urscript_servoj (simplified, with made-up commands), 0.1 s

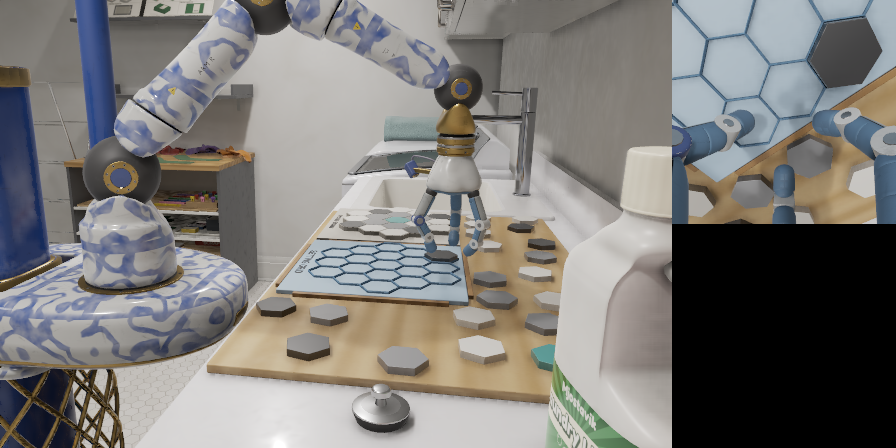R joints -27 36 -18 86 13 60 -16, 563 135 72, 1 1 -100, 93 37 1, 50, tips 0 -33 146, 28 17 146, -29 17 147. Torso joints 586. Base. Camera 526 -784 328, -16 96 -24, 99 17 0
servoj([-0.4735, 0.6206, -0.3167, 1.4964, 0.2198, 1.0487, -0.2804])
rq_move(164)
set_thumb([0.000, -0.033, 0.146])
set_index([0.028, 0.017, 0.146])
set_middle([-0.029, 0.017, 0.147])
set_torso([0.586])
set_base([0.000, 0.000, 0.0000])

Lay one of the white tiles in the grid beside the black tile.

servoj([-0.3980, 0.6166, -0.3364, 1.5052, 0.2216, 1.0473, -0.3133])
set_thumb([0.000, -0.034, 0.147])
set_index([0.029, 0.017, 0.147])
set_middle([-0.030, 0.017, 0.147])
set_base([0.000, 0.000, 0.0005])
